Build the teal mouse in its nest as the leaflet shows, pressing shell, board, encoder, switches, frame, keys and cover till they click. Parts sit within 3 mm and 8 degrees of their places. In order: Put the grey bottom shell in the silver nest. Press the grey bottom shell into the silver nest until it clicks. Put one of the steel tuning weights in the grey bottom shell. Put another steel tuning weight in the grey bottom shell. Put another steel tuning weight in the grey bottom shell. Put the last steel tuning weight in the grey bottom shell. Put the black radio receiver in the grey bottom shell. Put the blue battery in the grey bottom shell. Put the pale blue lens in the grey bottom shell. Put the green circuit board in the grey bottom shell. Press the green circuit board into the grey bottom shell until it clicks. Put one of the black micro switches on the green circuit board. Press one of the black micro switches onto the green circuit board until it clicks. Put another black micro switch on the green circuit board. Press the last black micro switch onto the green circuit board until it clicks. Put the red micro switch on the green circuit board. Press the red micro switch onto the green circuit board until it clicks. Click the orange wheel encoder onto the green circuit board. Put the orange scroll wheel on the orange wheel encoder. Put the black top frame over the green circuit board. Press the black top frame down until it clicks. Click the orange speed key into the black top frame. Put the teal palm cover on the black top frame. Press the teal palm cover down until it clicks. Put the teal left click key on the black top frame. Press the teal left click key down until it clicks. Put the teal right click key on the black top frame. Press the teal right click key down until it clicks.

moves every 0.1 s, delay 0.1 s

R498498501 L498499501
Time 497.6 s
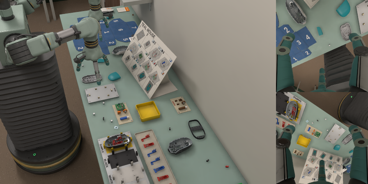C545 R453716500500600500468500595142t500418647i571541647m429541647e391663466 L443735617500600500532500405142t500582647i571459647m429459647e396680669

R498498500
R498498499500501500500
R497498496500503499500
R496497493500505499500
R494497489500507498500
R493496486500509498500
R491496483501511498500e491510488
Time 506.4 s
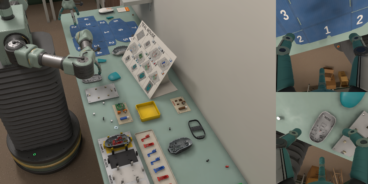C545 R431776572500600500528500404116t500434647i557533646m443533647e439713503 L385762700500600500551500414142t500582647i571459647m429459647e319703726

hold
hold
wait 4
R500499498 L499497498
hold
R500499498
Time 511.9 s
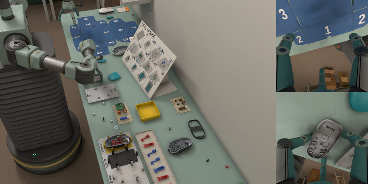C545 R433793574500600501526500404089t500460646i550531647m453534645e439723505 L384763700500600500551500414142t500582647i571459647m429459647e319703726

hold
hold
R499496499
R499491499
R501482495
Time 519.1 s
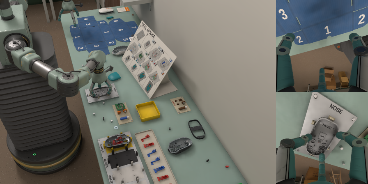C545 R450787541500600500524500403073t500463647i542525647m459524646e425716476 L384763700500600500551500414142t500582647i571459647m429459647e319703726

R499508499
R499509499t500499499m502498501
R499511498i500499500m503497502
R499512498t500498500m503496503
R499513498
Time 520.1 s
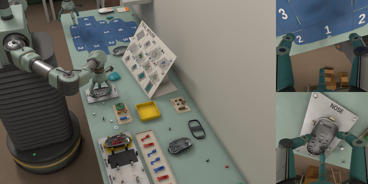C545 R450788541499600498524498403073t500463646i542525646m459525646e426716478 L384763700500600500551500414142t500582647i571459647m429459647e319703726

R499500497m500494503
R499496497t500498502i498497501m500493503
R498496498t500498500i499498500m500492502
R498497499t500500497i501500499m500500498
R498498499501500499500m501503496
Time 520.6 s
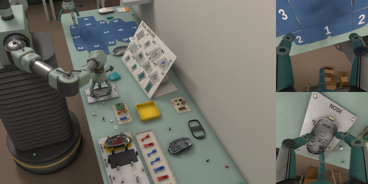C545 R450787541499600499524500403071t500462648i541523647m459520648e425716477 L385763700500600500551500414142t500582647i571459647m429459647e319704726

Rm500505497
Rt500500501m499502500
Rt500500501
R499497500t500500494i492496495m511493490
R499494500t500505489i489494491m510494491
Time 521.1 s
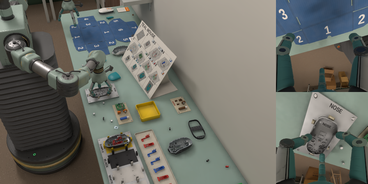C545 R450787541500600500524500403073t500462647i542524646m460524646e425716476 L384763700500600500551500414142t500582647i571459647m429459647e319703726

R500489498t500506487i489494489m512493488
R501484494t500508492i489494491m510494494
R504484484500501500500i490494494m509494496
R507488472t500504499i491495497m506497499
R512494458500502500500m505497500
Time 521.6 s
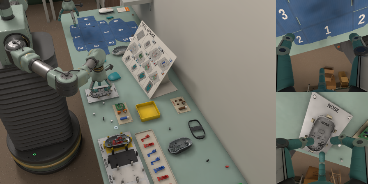C545 R451783539500600500524500403041t500471633i525515634m477514633e424714475 L384763700500600500551500414142t500582647i571459647m429459647e319703726

R516497444500503500500t500503500i495497500m505497500
R520499434500504500500t500506500i496498500
R521499428500504500500t500506500
R522499426500504500500t500505500i498499500
R521499427t500499499m501499499
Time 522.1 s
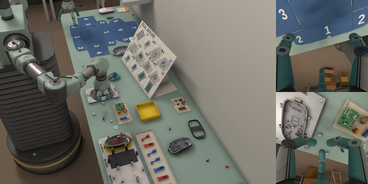C545 R458781514500600500520501402025t500478633i517510633m483510633e410713461 L384763700500600500551500414142t500582647i571459647m429459647e319703726

R519499433500503499500t500503498i494497497m506497497
R516499442499503499500t500502500i499500500m501500500
R512499456t500504499i496497498m504498498
R508501470499502500500t500500501i502501502m497501502
R505503483i502501501
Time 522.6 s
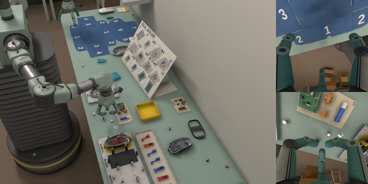C545 R465781490500600500516500401017t500482632i514508631m486508631e403713456 L384763700500600500551500414142t500582647i571459647m429459647e319703726

R502506492t500499501m497502501
R500506498
hold
hold
R499499500
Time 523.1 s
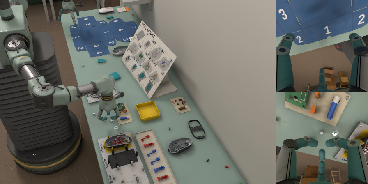C545 R466784487500600500515500401022t500481633i516509633m484510632e404714456 L384763700500600500551500414142t500582647i571459647m429459647e319703726

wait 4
R499498501
hold
hold
R501500502
R502502504
R505506506
R507510508
R506515507
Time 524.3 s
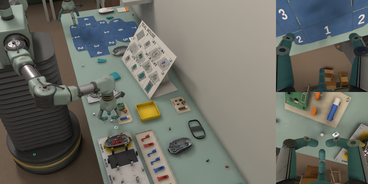C545 R468785488500600500515500401022t500481633i516509633m483510632e406714458 L384763700500600500551500414142t500582647i571459647m429459647e319703726

R503519505
R501519502501500499500
R499517501
R499512500e505501503
R499508500
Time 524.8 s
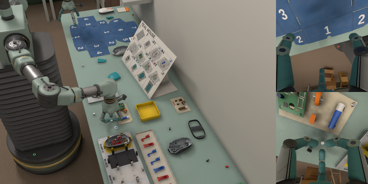C545 R469793490500600501515501401022t500481633i516509633m483510632e407716459 L384763700500600500551500414142t500582647i571459647m429459647e319703726

R499503500500500500500
hold
R499499500
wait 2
Rt500506500i496498500m504498500
hold
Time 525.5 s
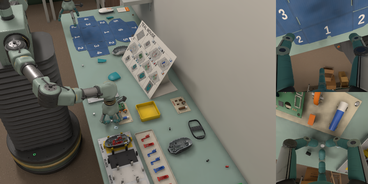C545 R469794490500600501515501401022t500481633i516509633m483510632e408716460 L384763700500600500551500414142t500582647i571459647m429459647e319703726

Rt500505500i496497500m504498500
Rt500504500i496497500m504497500
Rt500504500i496497500m504497500
Rt500504500i495498500m504497500
Rt500505500i495498500m504498500
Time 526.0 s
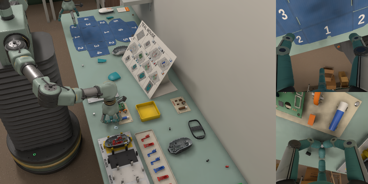C545 R469794490500600501515501401007t500490633i510505633m489506633e408716460 L384763700500600500551500414142t500582647i571459647m429459647e319703726

Rt500501498i498499498m502499498
Rt500502497i495497496m505497496
Ri495497495
R499498500i496498497m504498497
R499494500
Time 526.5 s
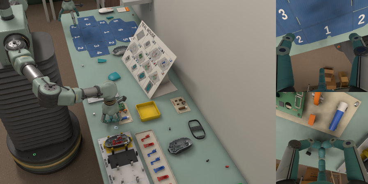C545 R469794490500600501515501401005t500490632i509505633m490505632e408716460 L384763700500600500551500414142t500582647i571459647m429459647e319703726

R498486501
R497476503
R493470511500501500500
R487468521500503500500
R479473535500505500500
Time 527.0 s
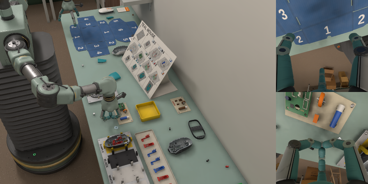C545 R468787492500600501514501401005t500490632i509505633m490505632e407714459 L384763700500600500551500414142t500582647i571459647m429459647e319703726

R471481549500507500500
R464489560500509500500
R460495567500510500500
R458498570500510500500
R457498571500510501500
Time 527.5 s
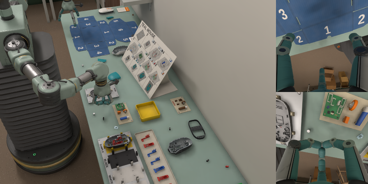C545 R456781513501600500504500400005t500490632i509505633m490505632e409713460 L384763700500600500551500414142t500582647i571459647m429459647e319703726

R458499567500510501500e532501530
R462499561500510501500
R469502550500508500500
R477506537501506500500
R485510524
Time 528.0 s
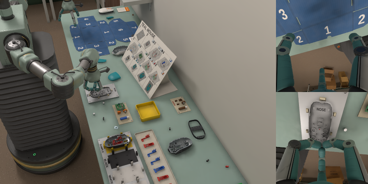C545 R441782540500600499490499400005t500490632i509505633m490505632e422714473 L384763700500600500551500414142t500582647i571459647m429459647e319703726

R492511512501502500500
R496509505
hold
R499502500
hold
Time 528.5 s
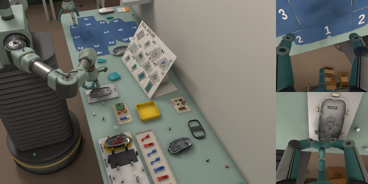C545 R439786544500600500488500401005t500490632i509505633m490505632e424717475 L384763700500600500551500414142t500582647i571459647m429459647e319703726

hold
R499499499
hold
hold
hold
R499499498
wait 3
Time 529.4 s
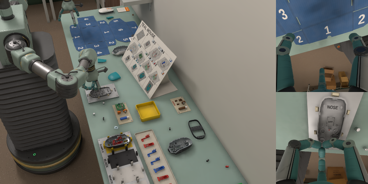C545 R439786543500600500488500401005t500490632i509505633m490505632e424717475 L384763700500600500551500414142t500582647i571459647m429459647e319703726

hold
R500500500
R500502500
R500505500
R500506500
R500506500
R500506500t500502499m504497496
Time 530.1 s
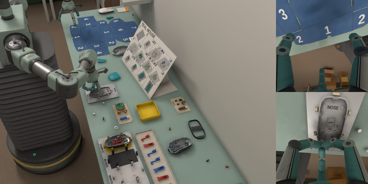C545 R439788543500600500488500401005t500490632i509505633m490505632e424717475 L384763700500600500551500414142t500582647i571459647m429459647e319703726

R499505500
R499504499
R499503499
R499502499
R499502500
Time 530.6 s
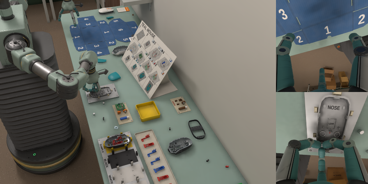C545 R439790543500600500488500401006t500489633i509505632m490505632e424719476 L384763700500600500551500414142t500582647i571459647m429459647e319703726

R499501500
R499501500
hold
hold
Rt500501500i498499499m502499499
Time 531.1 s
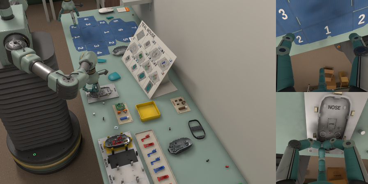C545 R439791544500600500488500401006t500490632i509505632m490505632e424719476 L384763700500600500551500414142t500582647i571459647m429459647e319703726

Rt500500501i500499500m501500500
Rt500498500i501501500m499501500
Rt500497500i503502500m497501500
Rt500497500m497501500
Rt500498500m498501500
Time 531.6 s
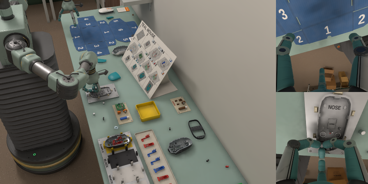C545 R439791544500600500488500401010t500487632i511506632m488506632e424719476 L384763700500600500551500414142t500582647i571459647m429459647e319703726

Rt500498500m500501500
Ri501500500m501500500
R499497499
R499493499
R498486502500499500500
R496477507500498500500i500501500m500501500
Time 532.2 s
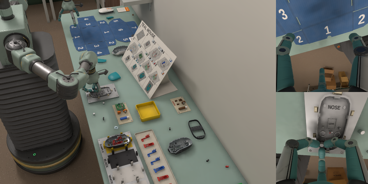C545 R439789544500600500488500401012t500485632i512507632m488506632e424718476 L384763700500600500551500414142t500582647i571459647m429459647e319703726

R491474518500494500500
R485477532500491500500m499501501
R478484547500486500500
R472491561499482500500
R468496571499479500500
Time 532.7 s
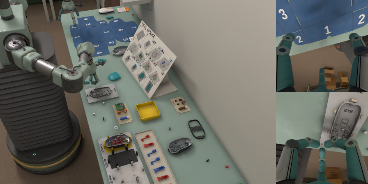C545 R433782557501600500503500400013t500485632i512507632m487508633e432715488 L384763700500600500551500414142t500582647i571459647m429459647e319703726

R465498576500478500500
R464499578500478501500
R464499577501478501500
R466499572501479500500
R470499564501481500500
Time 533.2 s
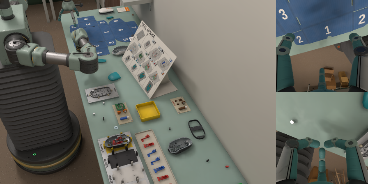C545 R421781586500600499530499405013t500485632i512507632m487508633e442716517 L384763700500600500551500414142t500582647i571459647m429459647e319703726

R476499550501485500500
R483501535500489500500
R489503520500493500500
R494506509
R498507502
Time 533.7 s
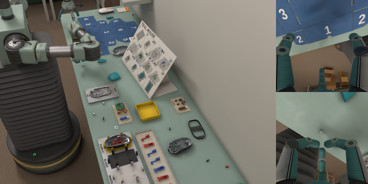C545 R413782604500600499547499412013t500485632i512507632m487508633e443716541 L384763700500600500551500414142t500582647i571459647m429459647e319703726

R499505500501500500500
hold
hold
hold
R501500500t500496500i504502500m496502500
R502502502
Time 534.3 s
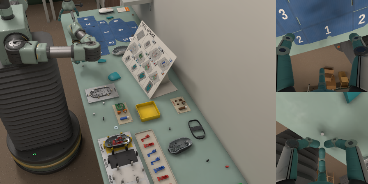C545 R413784605500600500548500412015t500484632i513508632m487508633e443718542 L384763700500600500551500414142t500582647i571459647m429459647e319703726

R504506505
R505510507
R504515505501500500500
R502518503
R500518501
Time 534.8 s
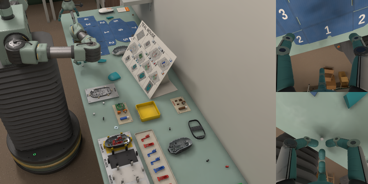C545 R414788607500600500548500412022t500481632i516509632m484510633e443720543 L384763700500600500551500414142t500582647i571459647m429459647e319703726

R500516500
R500512499
R500508499
R499504499
hold
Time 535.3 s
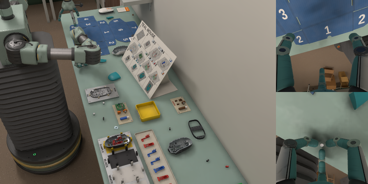C545 R415794607500600500548500412022t500481632i516509632m484510633e443724543 L384763700500600500551500414142t500582647i571459647m429459647e319703726

hold
hold
Rt500504500i497498500m504498500
Rt500505500i496498500m505497500
Rt500505500i496498500
Rt500504500i496497500m505497500
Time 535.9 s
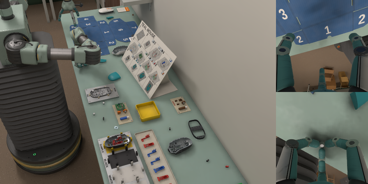C545 R414794607500600501548500412013t500486632i513508633m487507633e442725543 L384763700500600500551500414142t500582647i571459647m429459647e319703726

Rt500504500i496497500m505497500
Rt500504500i496497500m505497500
Rt500504500i496498500m505497499
Rt500501499i498499498m503498498
Rt500502497i495497496m505497495
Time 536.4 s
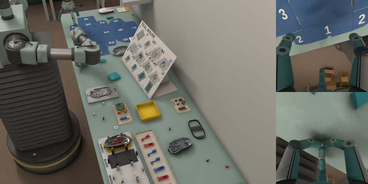C545 R414794607500600501548500412005t500490633i510505633m491505634e443724543 L384763700500600500551500414142t500582647i571459647m429459647e319703726

hold
R500499499
R500496499i496499497m504499497
R500490498t500502499i497499498m503499498
R500481496
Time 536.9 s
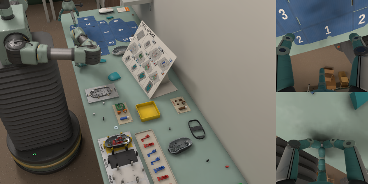C545 R415794607500600501548500412005t500489632i510505632m492505633e443724543 L384763700500600500551500414142t500582647i571459647m429459647e319703726

R502472492500502500500
R506469481500506500500
R511470468500510500500
R518478451500515500500
R523486438500519500500
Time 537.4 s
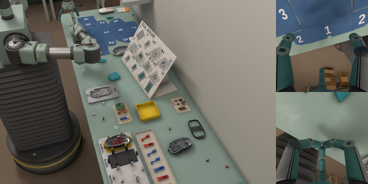C545 R417784601500600501541500409006t500489632i510505632m492505633e444718538 L384763700500600500551500414142t500582647i571459647m429459647e319703726

R527493428500522500500
R528497423500524500500
R528498421499524500500
R528499421499524500500
R529499421499525500500
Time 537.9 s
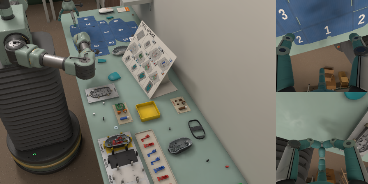C545 R429781568500600501508500400006t500489632i510505632m492505633e437715498 L384763700500600500551500414142t500582647i571459647m429459647e319703726

R529499422500524500500
R527499427500523500500
R523500435500520500500
R518504450499516500500
R512508465499511500500
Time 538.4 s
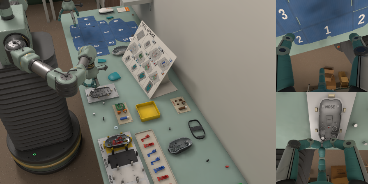C545 R439781542500600501479501402005t500489632i510505632m492505633e424715475 L384763700500600500551500414142t500582647i571459647m429459647e319703726

R507511480
R503511490i498497498
hold
R499503499
hold
